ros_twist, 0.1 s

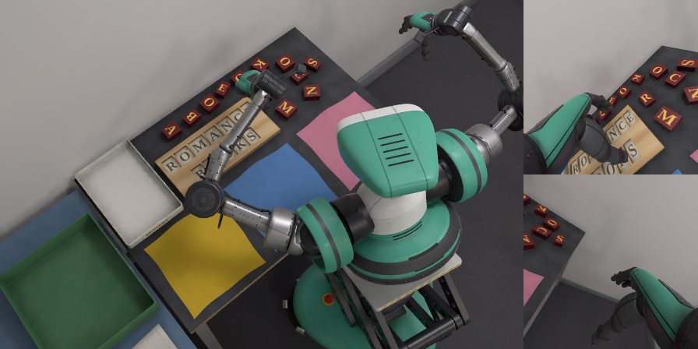R 495 -348 180, 0 0 -100, 100 0 0, 96, tips 15 -12 123, 21 106 124, 4 106 125, -13 107 122, -28 104 102. L 564 147 166, -1 2 -100, -100 -4 1, 81, tips 15 2 124, 24 -92 126, 6 -96 125, -10 -40 66, -21 -39 60. Base. Camera -265 517 1520, 40 -18 -90, -47 -88 -4

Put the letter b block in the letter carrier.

right_twist: {linear: {x: 0.000, y: 0.000, z: 0.000}, angular: {x: 0.00, y: 0.00, z: 0.00}}
right_gripper: {position: 0.096}
right_thumb: {thumb_x: 0.000, thumb_y: 0.000, thumb_z: 0.000}
right_index: {index_x: 0.000, index_y: 0.000, index_z: 0.000}
right_middle: {middle_x: 0.000, middle_y: 0.000, middle_z: 0.000}
right_ring: {ring_x: 0.000, ring_y: 0.000, ring_z: 0.000}
right_little: {little_x: 0.000, little_y: 0.000, little_z: 0.000}
left_twist: {linear: {x: 0.090, y: 0.125, z: -0.058}, angular: {x: 0.12, y: 0.00, z: 0.19}}
left_gripper: {position: 0.061}
left_thumb: {thumb_x: 0.001, thumb_y: -0.034, thumb_z: 0.002}
left_index: {index_x: 0.000, index_y: 0.000, index_z: 0.000}
left_middle: {middle_x: 0.000, middle_y: 0.040, middle_z: 0.000}
left_ring: {ring_x: 0.000, ring_y: 0.000, ring_z: 0.000}
left_little: {little_x: 0.000, little_y: 0.000, little_z: 0.000}
cmd_vel: {linear: {x: 0.000, y: 0.000}, angular: {z: 0.00}}
